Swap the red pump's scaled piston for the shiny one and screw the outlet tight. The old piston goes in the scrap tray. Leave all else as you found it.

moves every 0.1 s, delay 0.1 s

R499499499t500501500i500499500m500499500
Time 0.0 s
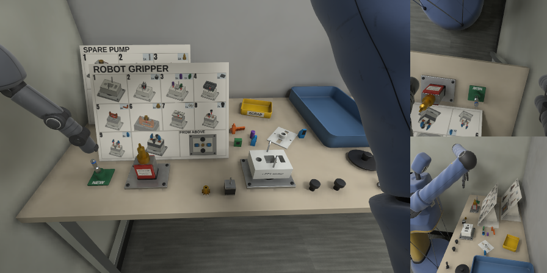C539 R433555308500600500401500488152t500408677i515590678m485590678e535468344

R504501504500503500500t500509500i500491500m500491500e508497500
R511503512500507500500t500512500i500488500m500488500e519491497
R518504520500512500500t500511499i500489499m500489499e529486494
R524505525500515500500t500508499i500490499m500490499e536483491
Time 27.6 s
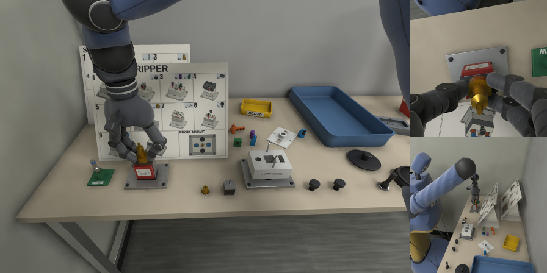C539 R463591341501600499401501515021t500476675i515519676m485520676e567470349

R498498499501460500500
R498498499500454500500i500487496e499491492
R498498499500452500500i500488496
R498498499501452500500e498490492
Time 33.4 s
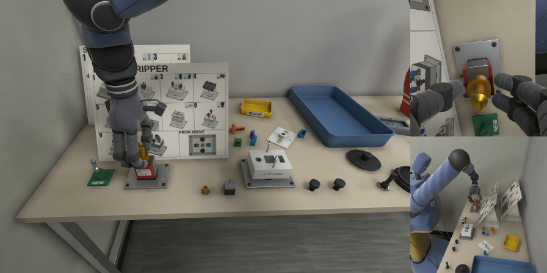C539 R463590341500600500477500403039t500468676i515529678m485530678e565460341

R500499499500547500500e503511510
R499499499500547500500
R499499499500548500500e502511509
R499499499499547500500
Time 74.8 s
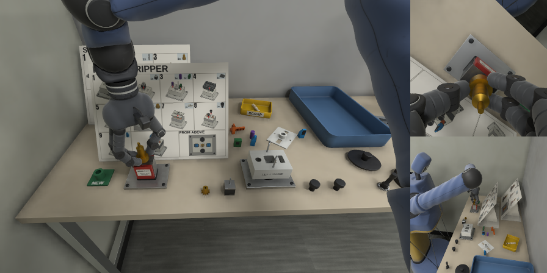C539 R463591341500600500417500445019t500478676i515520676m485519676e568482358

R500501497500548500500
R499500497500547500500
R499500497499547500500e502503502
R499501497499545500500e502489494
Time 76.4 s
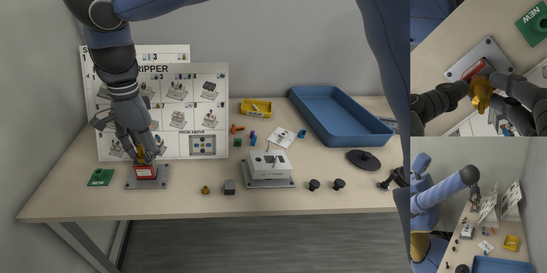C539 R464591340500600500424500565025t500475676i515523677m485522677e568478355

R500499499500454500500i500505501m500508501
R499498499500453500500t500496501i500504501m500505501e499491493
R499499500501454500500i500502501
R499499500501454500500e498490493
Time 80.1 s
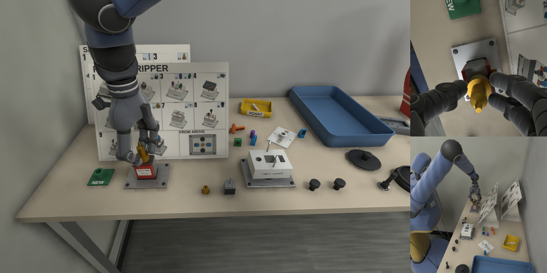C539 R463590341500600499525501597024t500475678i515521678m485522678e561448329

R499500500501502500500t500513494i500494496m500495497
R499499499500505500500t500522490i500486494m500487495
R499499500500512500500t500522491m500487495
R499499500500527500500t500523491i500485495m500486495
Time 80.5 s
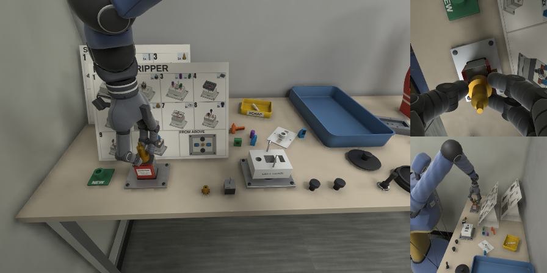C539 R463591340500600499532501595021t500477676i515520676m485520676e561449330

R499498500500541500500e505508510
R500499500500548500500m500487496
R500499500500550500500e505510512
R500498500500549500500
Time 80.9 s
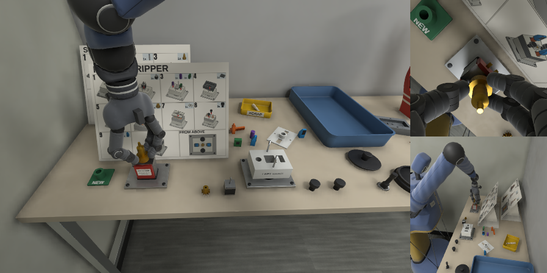C539 R463591341499600500575501566020t500477676i515520676m485519676e563452334

R500499500500548500500
R500499499500548500500e504511511
R500499499499549500500
R500499499499549500500e503511510
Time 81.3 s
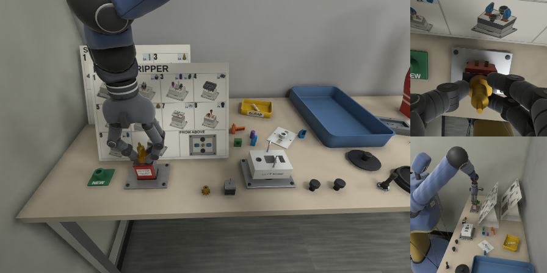C539 R463591341499600500600501498020t500477676i515519677m485519676e564457338

R500499499500549499500
R500499498500549499500
R500499498500548500500e503511510
R500499498500548500500
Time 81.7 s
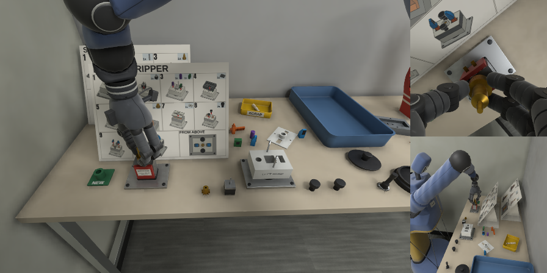C539 R463591341500600500572500431020t500477676i515520677m485519676e565461343

R500499497500549500500e502511509
R500499497499549500500
R500499497499548500500e502511509
R499499497500549499500
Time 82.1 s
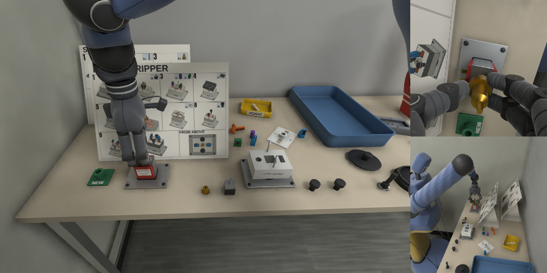C539 R463591341500600501507501400020t500477676i515519677m485519677e567466346

R499499497500549499500
R498499497500548500500e502512509
R498499497500548500500
R498499497499549500500e502511509
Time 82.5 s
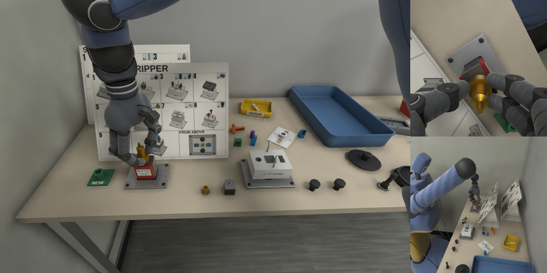C539 R463591341500600501430501428020t500477676i515519677m485519677e567471350

R498499498499549500500
R498499498500549500500e502512508
R498499498500548500500
R497499498500548500500e501511508
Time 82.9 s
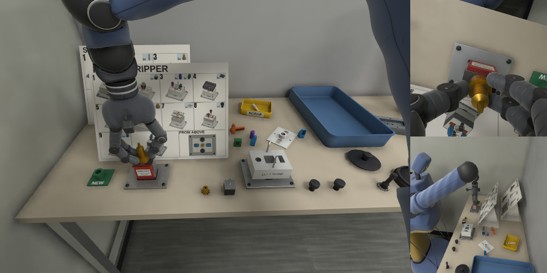C539 R463591341501600500401501486020t500477676i515520677m485519677e567474353

R497499498500548500500
R497499498500546500500e502510507
R497499499500534500500
R498499499500515500500
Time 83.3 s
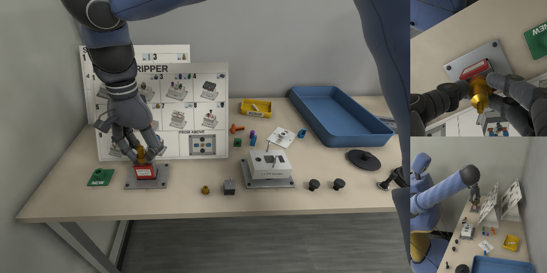C539 R463591340500600500420501560020t500477676i515519677m485519677e567479356

hold
hold
Rt500516494i500490497m500491497
R498499499500499500500t500505498i500497499m500497499
R498499499500496500500t500499500i500501500m500501500
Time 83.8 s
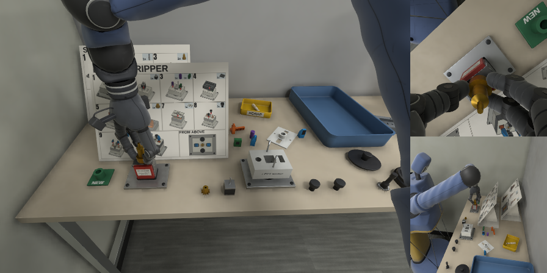C539 R463591340501600499424501565020t500477676i515519677m485519677e568480357

R498499499500491500500t500498500i500502500m500502500
R498499499500477500500t500497500i500503500m500504500e501496497
R498499499500461500500t500497500i500505500m500505500
R499499499501454500500t500495500i500507501m500507501e500492495
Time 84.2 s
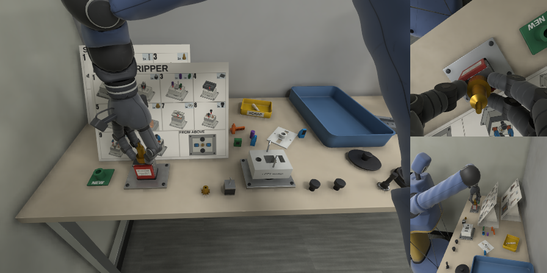C539 R463591340500600499413501550026t500473676i515521677m485522677e568478356

R499499499501454500500i500507501m500506501
R500499499500454500500e500491494
R500500499500454500500
R499499498500453500500m500502500e500491494
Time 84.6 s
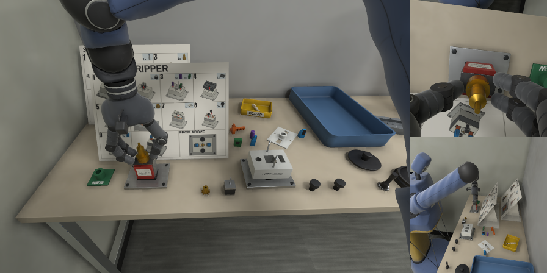C539 R463591341501600500404500473038t500468676i515529678m485529678e567473352

R499499499500453500500i500501500
R499498499501453500500
R499499499501454500500e499491492
R499499499500454500500
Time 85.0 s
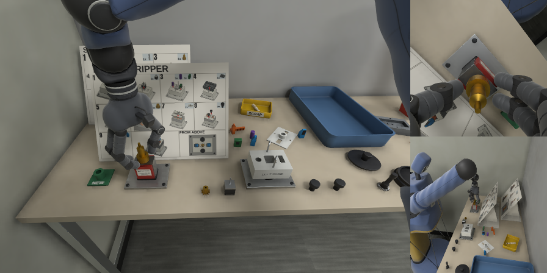C539 R463591341500600500439500421039t500468676i515530678m485530678e567470350

R499499499500453500500e500491493
R500499499501453500500
R500499499501454500500
R499498499500454500500e500492493
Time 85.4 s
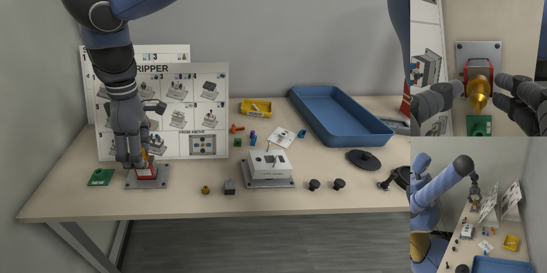C539 R463591341500600501506501400039t500468676i515530678m485530678e566466346

R499499499500453500500
R499499499501454500500e499491492
R499499499501454500500
R499499499500454500500e499491492
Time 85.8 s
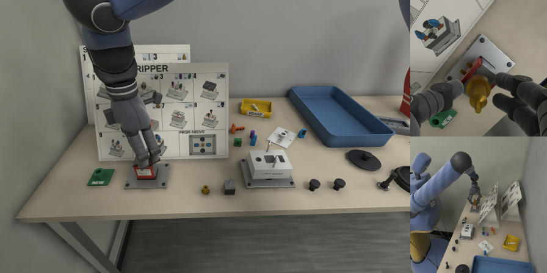C539 R463591341500600501570501429039t500468676i515530678m485530678e565461343

R500499499500454500500
R499498499500453500500
R499499499500454500500e498492492
R499499499501454500500
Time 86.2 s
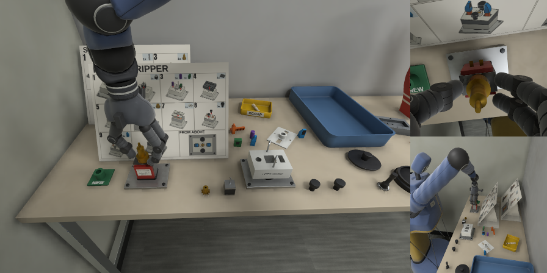C539 R463591341500600500600500502039t500468676i515530678m485530678e564456338

R500499499501454500500e498491491
R499498499500453500500
R499498499500454500500e497491491
R500499500500454500500
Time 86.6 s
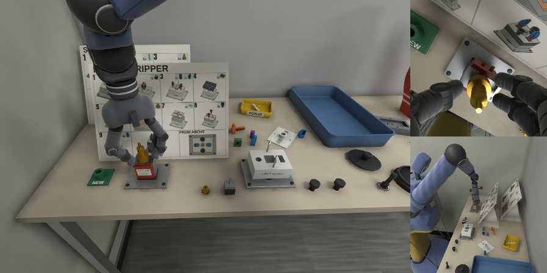C539 R463591341500600500580500560039t500468676i515530678m485530678e562453334

R499499499500454500500e496492490
R499499499500463500500
R499499499500481500500
hold
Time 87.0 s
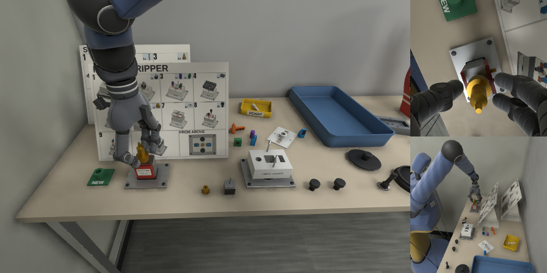C539 R463591341500600499523501597039t500468676i515530678m485530678e560448329

hold
hold
Rt500507500i500493500m500493500
Rt500512500i500488500m500489500
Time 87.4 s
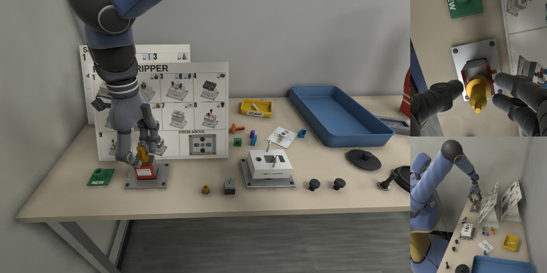C539 R463591341500600499522501598037t500470676i515529678m485529678e560449329

R499499499500501500500t500512500i500488500m500489500
Rt500501500i500500499m500501500
R500499500501501500500t500507496i500498498m500498498
R500499500501502500500t500516492i500491495m500491495
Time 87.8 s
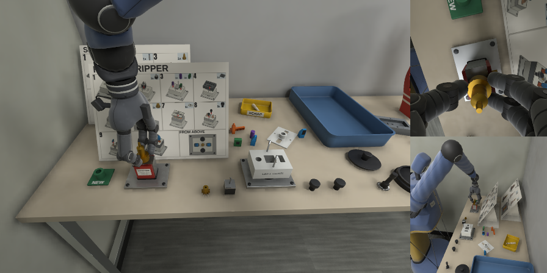C539 R463591341500600499523501597025t500474677i515522678m485523678e560449330

R499499499500506500500t500522490i500486495m500486495
R499499500500513500500
R500499500500527500500t500522491i500485495m500486496e503505507
R500499500500541500500i500486496
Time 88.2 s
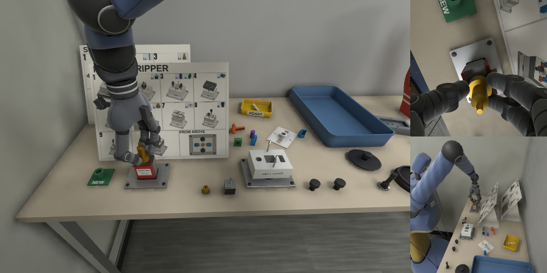C539 R463591341499600500545501589020t500477675i515519676m485520676e561450331

R500499500500548500500
R500499500500549500500i500487495e505511511
R500499499500549500500
R500499499499549500500e504511512
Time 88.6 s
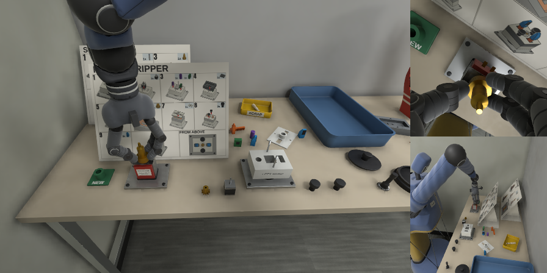C539 R463591341499600500589501545020t500477675i515518677m485519676e563453335

R500499499499549500500
R500499498500549500500
R500499498500548500500e503511510
R500499498500548500500
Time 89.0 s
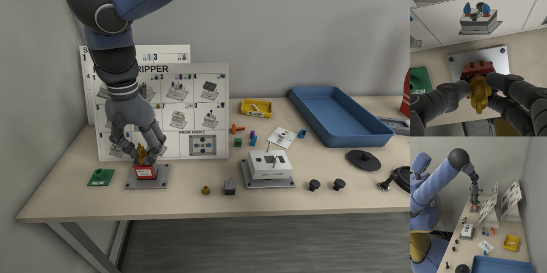C539 R463591341499600500593501463020t500477675i515519676m485519676e565459340

R500499498500549499500e502511510
R499499498499550500500
R499499497499549500500e502511510
R499499497500549500500
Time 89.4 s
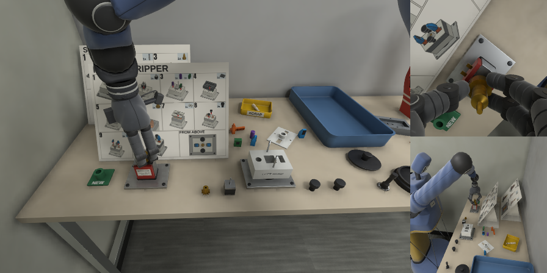C539 R463591341500600500551500414020t500477675i515519676m485519676e566463344

R499499497500549500500e501511509
R499499497500549500500
R498499497500549500500e501512509
R498499498499548500500
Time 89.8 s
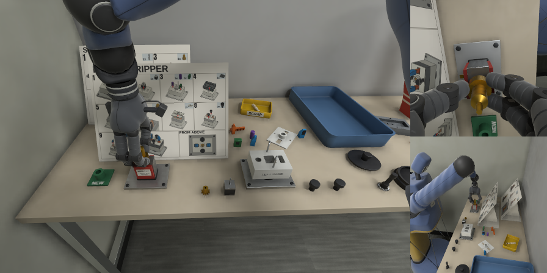C539 R463591341500600501479501402020t500477676i515518676m485519677e566467347

R498499498499547500500e501511508
R498499498500547500500
R497499498500546499500
R497499498500546500500e500511508
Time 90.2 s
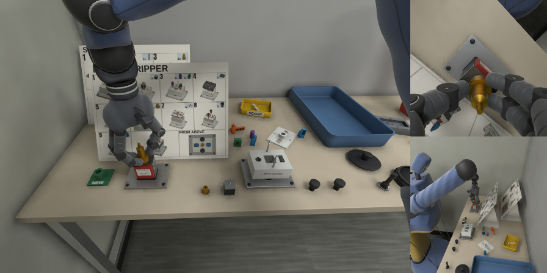C539 R463591341500600500420500440020t500477675i515519676m485519677e567471351

R497499498500546500500
R498499499500547500500e501511508
R498499499499547500500
R498499499500546500500e502511507
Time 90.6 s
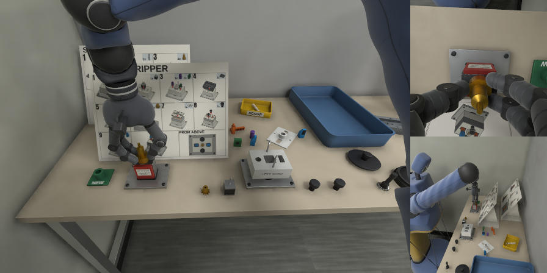C539 R463591341500600500400500507020t500477676i515518676m485519677e567476354

R498499499500547500500
R498499499500541500500e502509506
R498499500500523500500
hold
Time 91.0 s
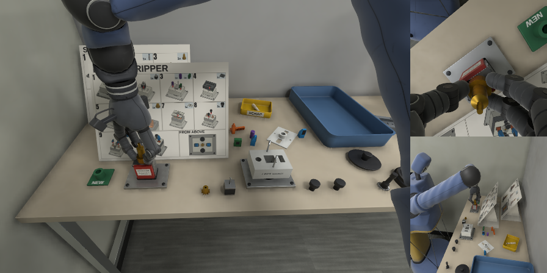C539 R463591340500600499423501564020t500477676i515518676m485519677e568480357

hold
Rt500519493i500489496m500487495
R498499500500499500500t500509497i500495498m500494498
R498499500500496500500t500499500i500501500m500501500
R499499500500491500500t500499500i500502500m500502500
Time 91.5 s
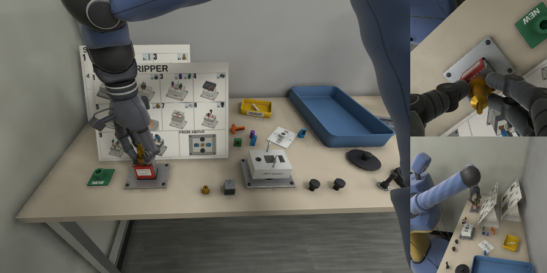C539 R463591341500600499424501565020t500476676i515518676m485519677e568480357

R499499499500476500500t500498499i500503500m500503500
R499499499500461500500t500498499i500504500m500504500e500492495
R499499499501455500500t500495500i500507501m500508501
R499499498501453500500t500495501i500507501e500491494
